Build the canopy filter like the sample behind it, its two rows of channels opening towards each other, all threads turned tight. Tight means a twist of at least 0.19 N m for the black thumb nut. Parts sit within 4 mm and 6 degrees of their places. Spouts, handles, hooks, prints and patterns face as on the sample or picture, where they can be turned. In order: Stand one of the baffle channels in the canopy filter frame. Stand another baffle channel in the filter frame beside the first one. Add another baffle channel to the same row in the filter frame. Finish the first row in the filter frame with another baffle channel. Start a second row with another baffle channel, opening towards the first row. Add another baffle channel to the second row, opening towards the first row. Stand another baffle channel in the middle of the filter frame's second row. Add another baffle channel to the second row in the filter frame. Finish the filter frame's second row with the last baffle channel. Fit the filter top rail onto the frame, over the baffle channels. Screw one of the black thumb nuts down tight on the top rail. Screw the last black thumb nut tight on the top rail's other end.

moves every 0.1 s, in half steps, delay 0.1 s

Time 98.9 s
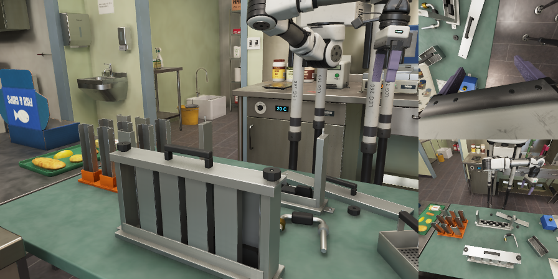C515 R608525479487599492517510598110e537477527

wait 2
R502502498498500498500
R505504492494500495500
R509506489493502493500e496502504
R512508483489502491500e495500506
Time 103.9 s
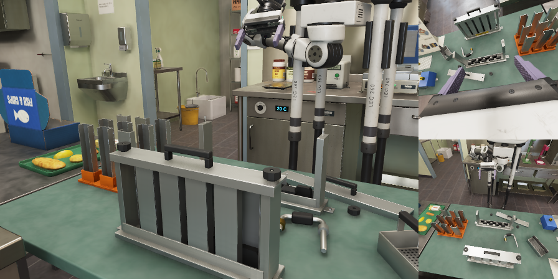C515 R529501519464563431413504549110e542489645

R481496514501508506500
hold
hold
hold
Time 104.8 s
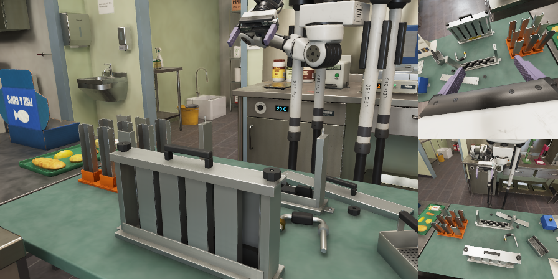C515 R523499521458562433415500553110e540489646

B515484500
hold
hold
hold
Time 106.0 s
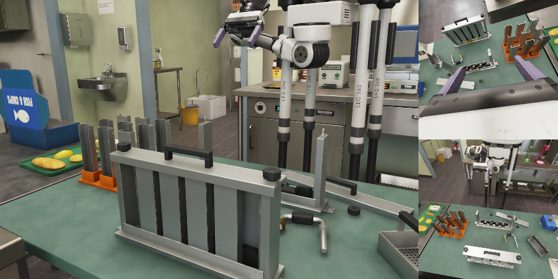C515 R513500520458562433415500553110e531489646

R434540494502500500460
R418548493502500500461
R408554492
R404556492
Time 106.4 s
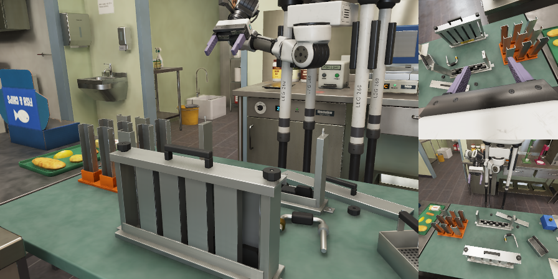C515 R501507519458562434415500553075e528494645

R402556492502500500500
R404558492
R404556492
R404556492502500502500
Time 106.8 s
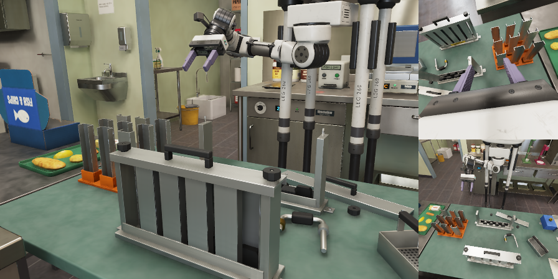C515 R482518518459563434415499553065e524503642

R402556492
R404556492502500500500
R406556492
R410554492502500500500
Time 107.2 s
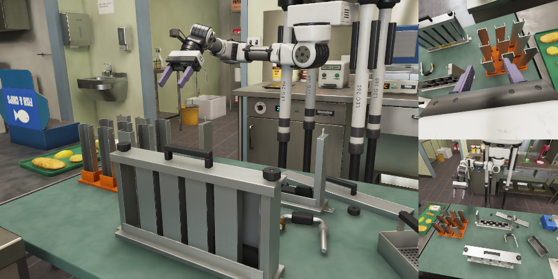C515 R463529516459564435415498553065e519510637

R424546493
R442532495
R468518497
hold
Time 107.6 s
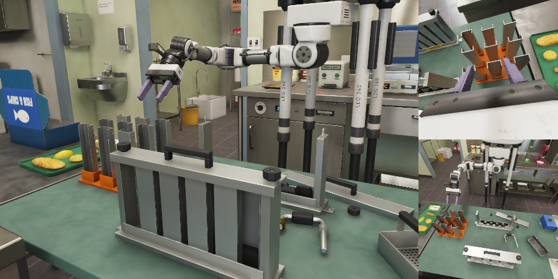C515 R447539515459564435415498552065e514515631

hold
hold
hold
R494518495
R491540489
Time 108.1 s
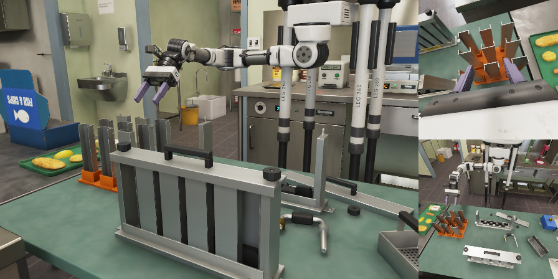C515 R446539515458564435415498553065e514515630

R487556483
R485558483
R487556483
R489550485
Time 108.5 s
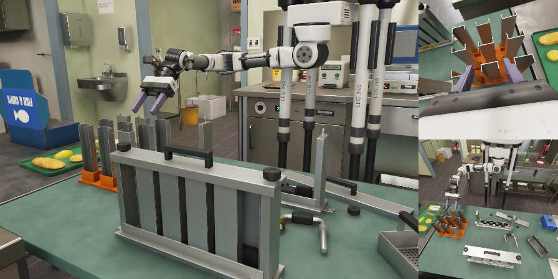C515 R443549512459564435415498553065e513520627

R493532491
hold
hold
R500500500500500500460
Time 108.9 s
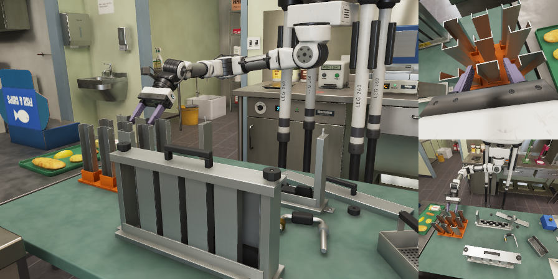C515 R441556510458564435415498553065e512524625

R500500500500500500460
R500500500500500500460
R500500500500500500460
R500500500500500500460
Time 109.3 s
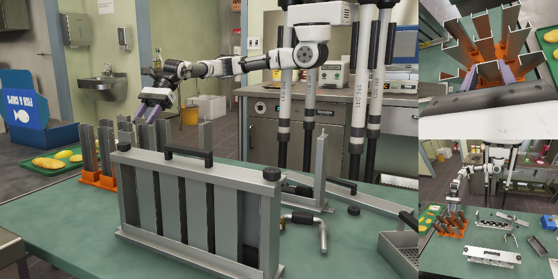C515 R442556510458564435415498553043e512524625

R500500500500500500490
R500496500500500500490
R500480500500500500490
R500462500
R500450498
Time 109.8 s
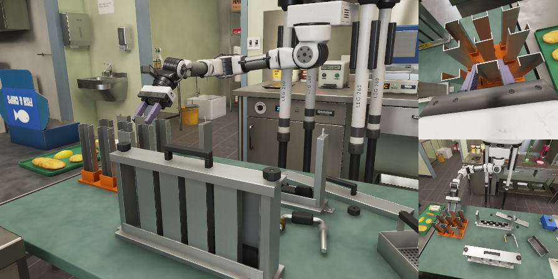C515 R441553510458564435415498553042e512523625

R498448496
R498450482
R497456468
R508466449
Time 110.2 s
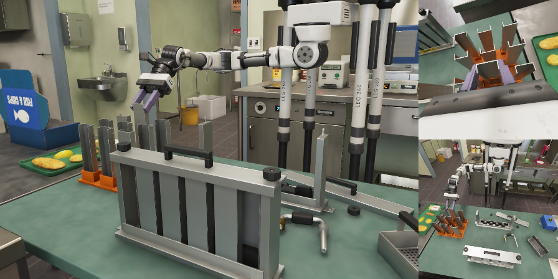C515 R441543508459564435415498553042e510518624

R525476438
R552484432
R576490434
R594496436e488482473
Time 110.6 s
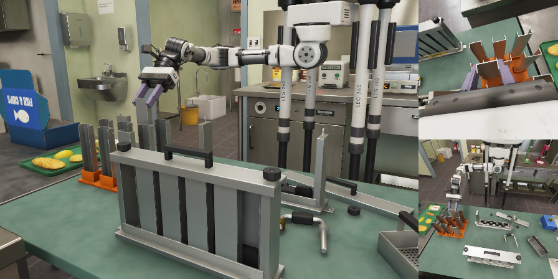C515 R448539496458564435415498553042e506514617

R602500439
R604500439
R602500435
R598500430
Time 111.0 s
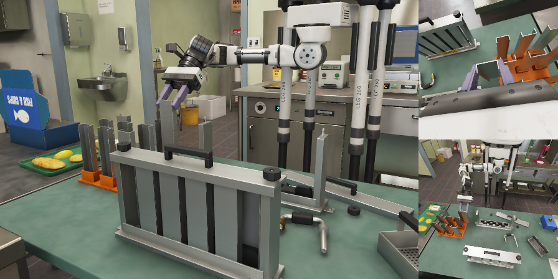C515 R468538483458564435415498553042e504511611

R595502426
R593500422
R591500422
R593498426e488490407
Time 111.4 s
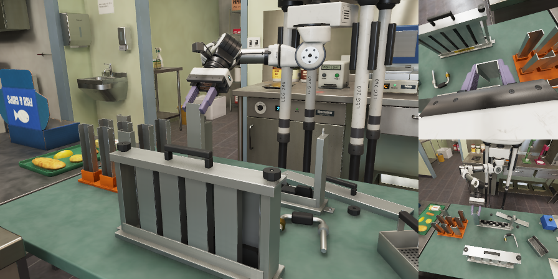C515 R487539467458564435415498553042e500511596

R598498432e494488409
R605498445e500488410
R612502458e503492416
R615502468
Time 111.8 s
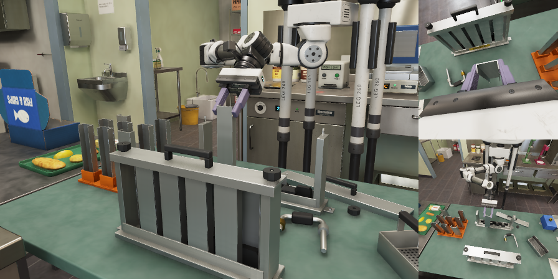C515 R507539454458564435415498553042e498509578

R617504476
R614512478
R610520477
R592526478
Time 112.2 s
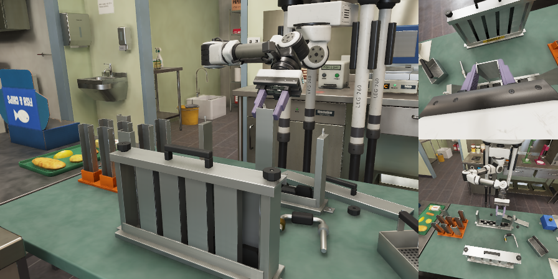C515 R530540449458564435415498553042e500508561

R568522482
R535514489
R512506497
hold
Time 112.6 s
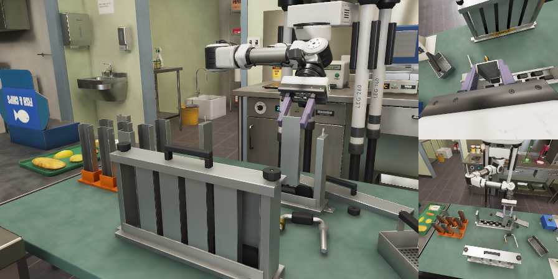C515 R541544445458564435415498553042e504510548

hold
hold
R498514502
R498530504e497508506
R498542504
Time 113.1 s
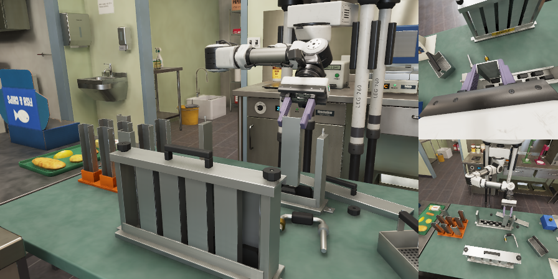C515 R541545446458564435415498553042e504511548

R498540502
R500536500
R500530500
R502520500
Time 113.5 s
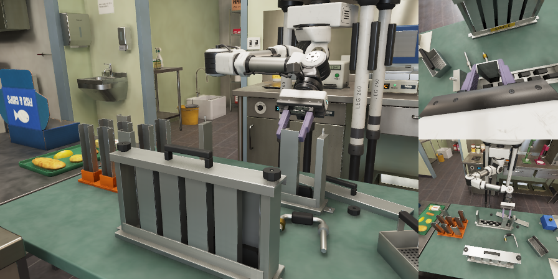C515 R541553446458564435415498553042e504514549

hold
hold
hold
R500504500500500498510
R500504500500500498505
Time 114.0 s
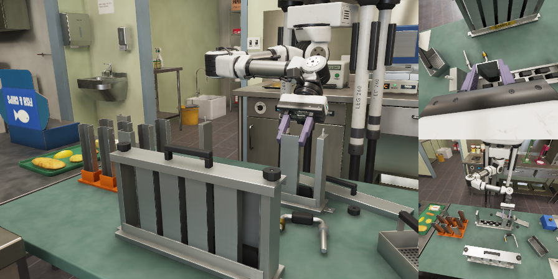C515 R541555446458564435415498553042e504515549

hold
hold
hold
hold
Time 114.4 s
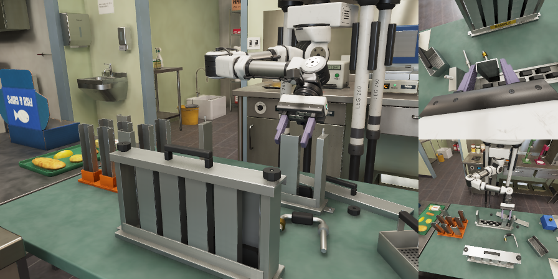C515 R541555446459564435415498553049e504516549

R503488508
R512470521
R515446531
R513424535
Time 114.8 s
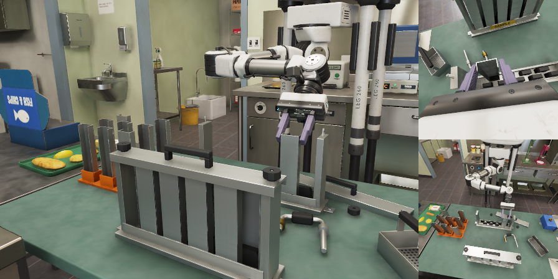C515 R542553448459564435415499553047e503515550

R484426541500500500518
R444450549
R411478559
R398492561500500502500e479504631
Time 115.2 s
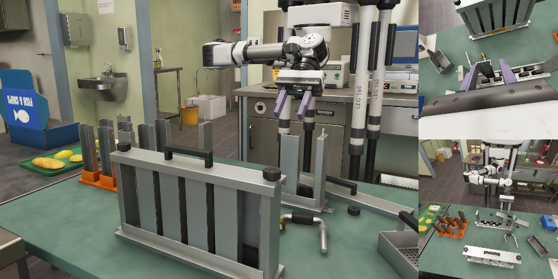C515 R539540456459564435415499552053e501509559

R396498561e489506632
R398500561e497508626
R398502561
R398502561
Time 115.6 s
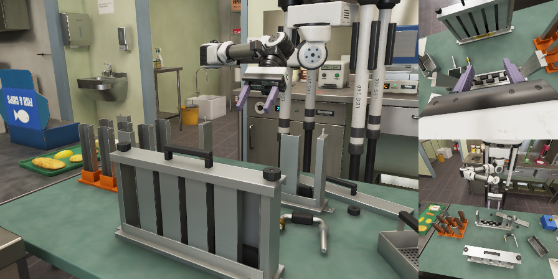C515 R519539469458564435415498552065e498510584

R396500559
R398500561e525504601
R398500561e528500593
R398500561e531502583
